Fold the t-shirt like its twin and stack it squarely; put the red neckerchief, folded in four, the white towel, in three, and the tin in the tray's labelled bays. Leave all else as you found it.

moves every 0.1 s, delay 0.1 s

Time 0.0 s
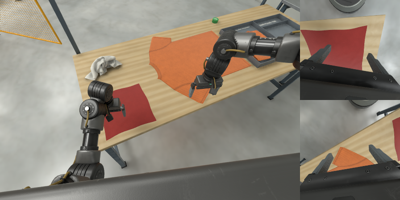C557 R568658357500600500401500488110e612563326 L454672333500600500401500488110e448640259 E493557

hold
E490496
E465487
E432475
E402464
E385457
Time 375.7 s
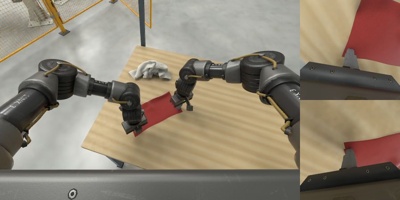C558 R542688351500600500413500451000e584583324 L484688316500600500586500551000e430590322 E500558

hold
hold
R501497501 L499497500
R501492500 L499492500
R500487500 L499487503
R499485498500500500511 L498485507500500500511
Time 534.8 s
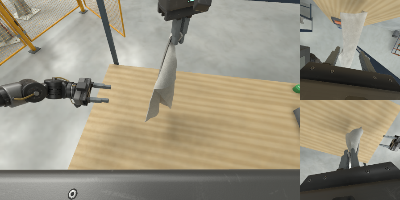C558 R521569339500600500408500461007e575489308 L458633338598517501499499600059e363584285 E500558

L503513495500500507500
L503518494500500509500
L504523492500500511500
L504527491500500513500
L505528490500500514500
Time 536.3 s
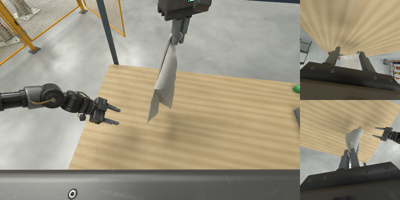C558 R521569339500600500408500461007e575489308 L463669326572569500499500600059e371586295 E500558

hold
hold
R500500499500499500500 L499500499500500501500
R500500499500497500500 L498500499500500502500
R500499498501494501500 L496499499500500502500
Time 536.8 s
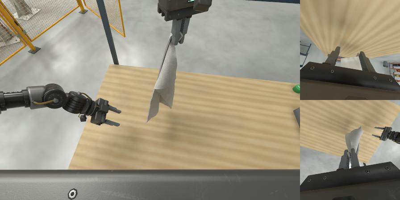C558 R521569339500600500409500459007e575489308 L463669326570571500499500600059e371585295 E500558

R499499498501491501500 L495498500500500503500
R499499497500489500500 L494498499500500504500
R499499497500488499500 L493498499500500505500
R499498497500487500500 L492498499500500505500
R499498497500487500500 L492498499500500505497
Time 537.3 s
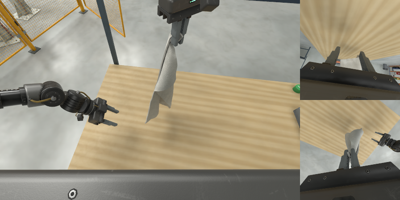C558 R520568337500600500420500440007e576489308 L460668325564577501499500600059e370582295 E500558

R500499497500487500500 L493498498500500505497
R500499497500487500500e499495496 L493498498500500505500
R499499497500487500500 L493497499500500505500
R499499497500487500500 L492498499500500505500
R499499497500487500500 L492498499500500505500
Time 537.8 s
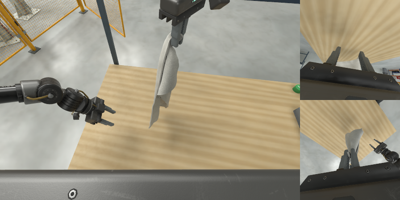C558 R520568336500600500436500423007e575487306 L455667325557582501499500600056e369580296 E500558

R499498497500487500500 L492498499500500505500
R499498497500487500500 L493497499500500504500
R499499497500487500500 L493497499500500505497
R500499496500487500500 L493497499500500505500e501491505
R500499496500487500500 L493498499500500505500
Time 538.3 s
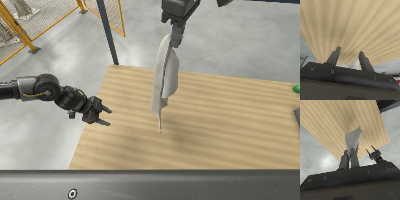C558 R519568334500600500456500410007e575486305 L452666324550587501499500600053e369576297 E500558

R499499497500487500500 L492498499500500505500
R499499497500487500500 L492498499500500505500
R499498497500487500500e500495495 L492498498499500505500
R499498497500487501500 L492497499499500505500
R499498497500487500500 L493497499500500505500
